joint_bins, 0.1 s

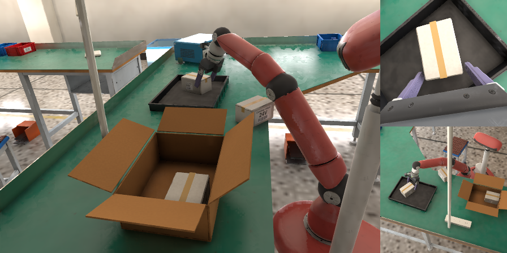R joints -16 32 -26 45 22 81 -18, 704 69 60, 42 13 -90, 28 -96 -1, 100. Torso joints 187. Camera -290 742 475, 76 -44 -47, -53 -84 -7

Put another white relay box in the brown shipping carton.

129 130 128 125 128 129 128 143 128
